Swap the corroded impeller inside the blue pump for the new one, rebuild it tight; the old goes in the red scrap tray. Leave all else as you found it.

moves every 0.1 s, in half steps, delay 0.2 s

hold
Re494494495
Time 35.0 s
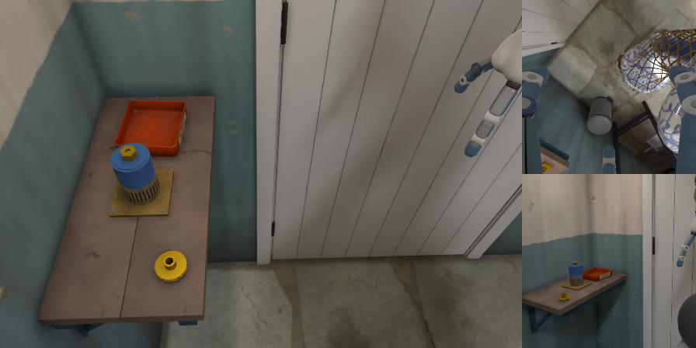C551 R587609366499600500533501405142t500418647i571541647m429541647e646543308

Re485488486
hold
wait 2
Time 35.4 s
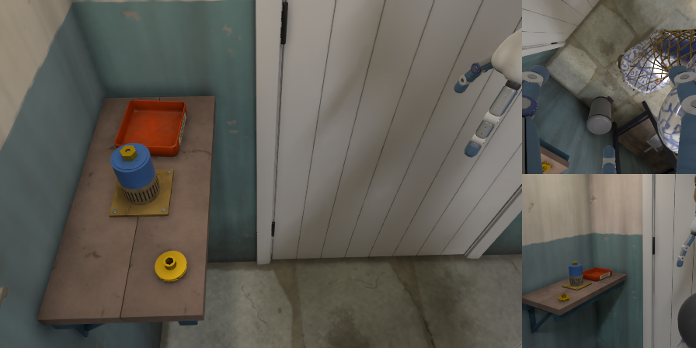C551 R587609366499600500533501405142t500418647i571541647m429541647e644542306

B501499500
B505494500
B513486500
B522476500
B529468500
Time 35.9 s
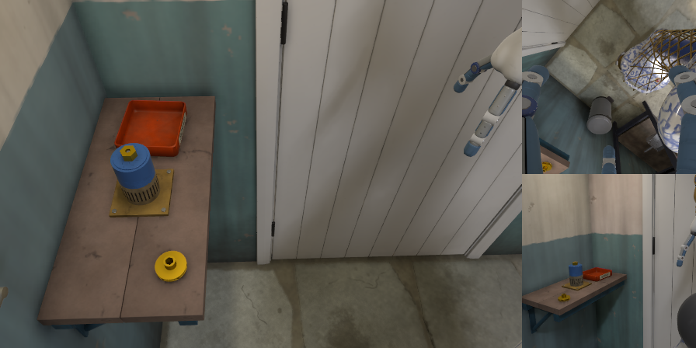C551 R586609367499600501533501405142t500418647i571541647m429541647e641541308

B535461501
B539457501
B542454500
B543453500
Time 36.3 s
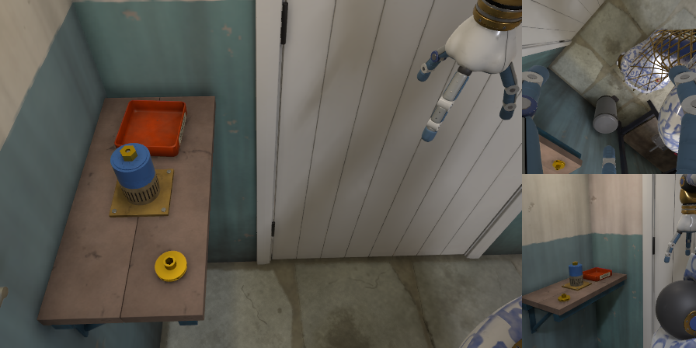C551 R568609376499600500533501406142t500418647i571541647m429541647e621542319

B542454501
B538459501
B533464500
B526471500
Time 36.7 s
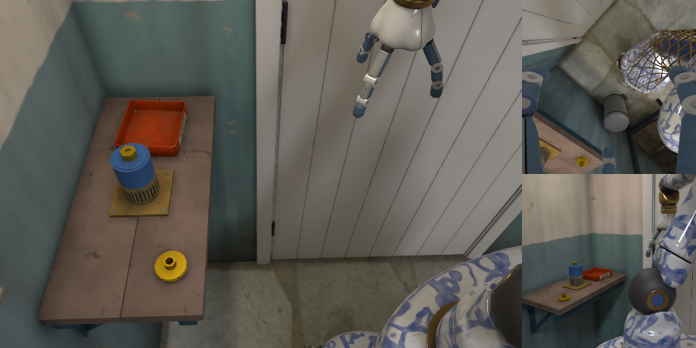C551 R543609389499600500533501406142t500418647i571541647m429541647e598542331

B518480500
B510489500
hold
hold
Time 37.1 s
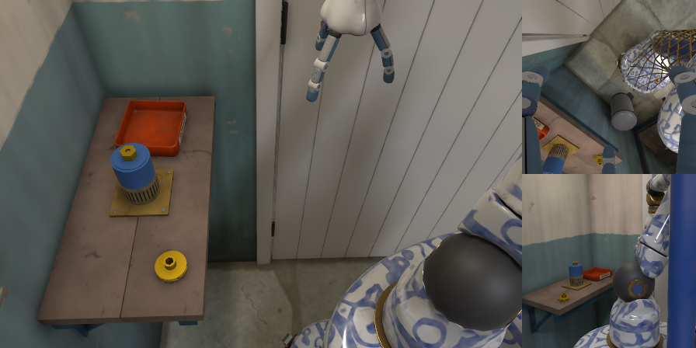C551 R531609396499600500533500406142t500418647i571541647m429541647e588542337

hold
hold
hold
hold
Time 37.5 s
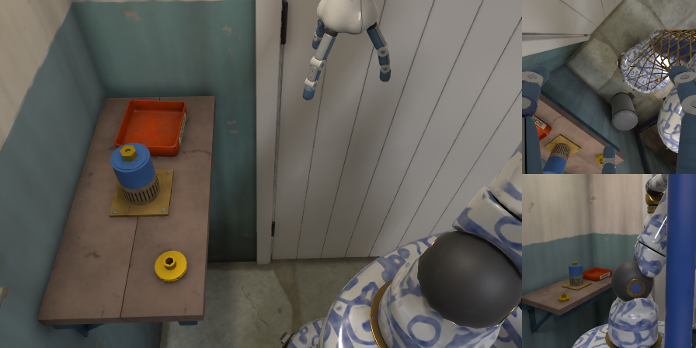C551 R530609397499600500533501406142t500418647i571541647m429541647e587542337

hold
R497494500501504501500
R494478500504512501500
R490458499509522503500e492486476
R483440498514532505500e491482466
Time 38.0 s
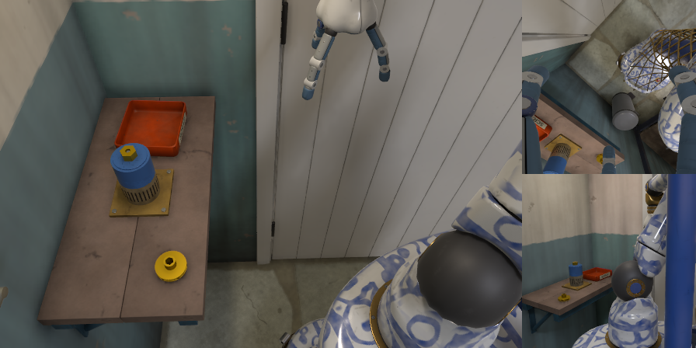C551 R530608397499600501531502405142t500418647i571541647m429541647e586541336

R474422492517544508500e480476454
R463410484519554509500e470470444
R450404477522560512500e459470439
R434404468522566515500
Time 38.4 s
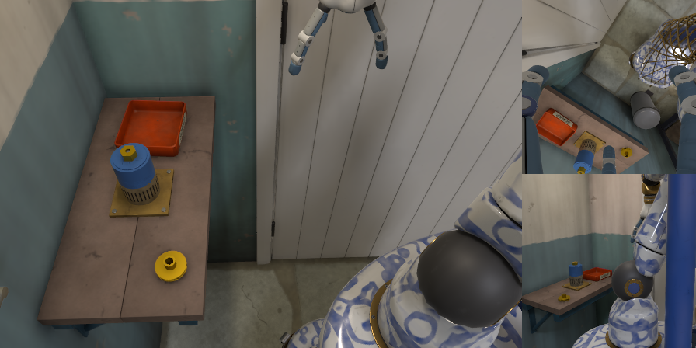C551 R526596396496599511508511401142t500418647i571541647m429541647e584537329

R417412457519570518500
R401430453516570521500e418478441
R388454449512570522500e405484449
R374480447506572522500e397492463
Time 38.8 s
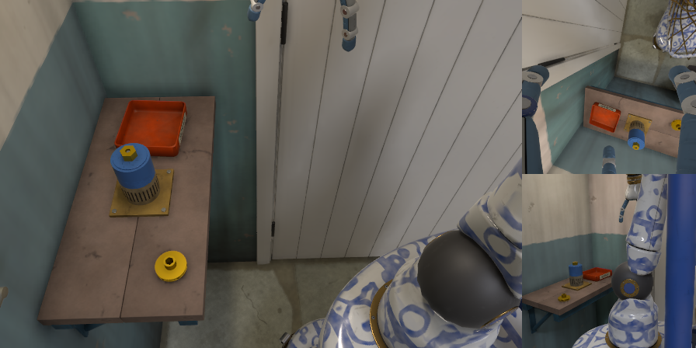C551 R510573388495595530453524415142t500418647i571541647m429541647e568530313

R370508451501572523500e395502480
R371536455495570523500e397512493
R377560461489568520500e400520510
R386576466485566519500e407524522
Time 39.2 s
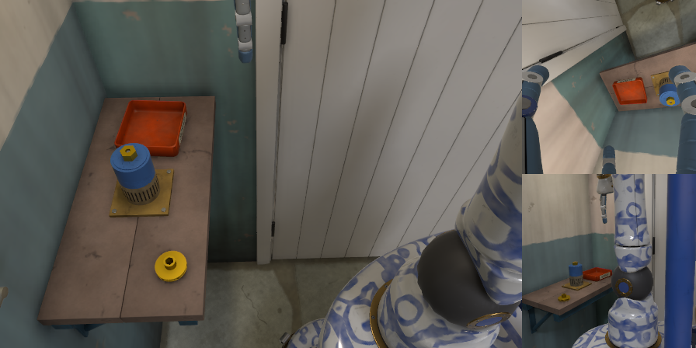C551 R482571377498594535413516454142t500418647i571541647m429541647e544530308

R397588472481566518500e416530533
R414588474478562515500e432532540
R430582478476558513500e445532544
R442576483476552511500e456532544
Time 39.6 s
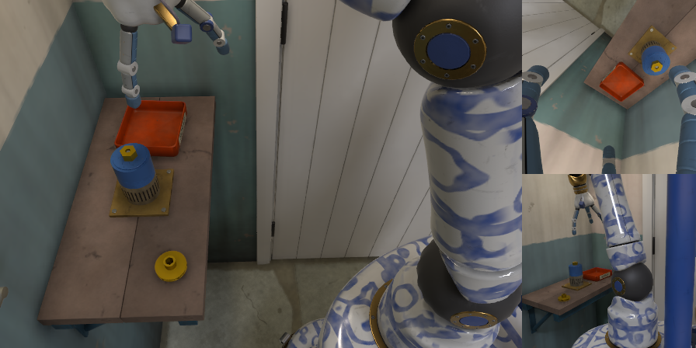C551 R459589369502597523400501501142t500418647i571541647m429541647e525537314

R454564487479544508500e467528541
R466548490482536508500e475522535
R477532492486526506500e487516526
R489520495492516503500e492510517
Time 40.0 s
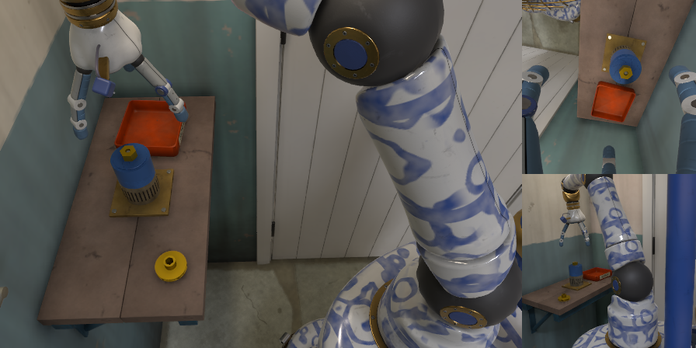C551 R447604365501600506408499538142t500418647i571541647m429541647e517543323

R494508497
hold
R501500499500500500500
hold
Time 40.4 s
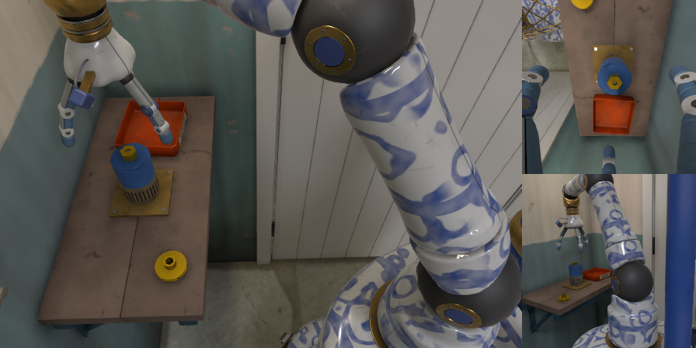C551 R444608364500600500412500548142t500418647i571541647m429541647e516544325

R500498500t500501500i499500500m501500500
R500498500500530500500t500507500i494497500m506497500
R500500500500572500500t500512500i490494500m510494500
R500500500500596500500t500511500i491494500m509494500
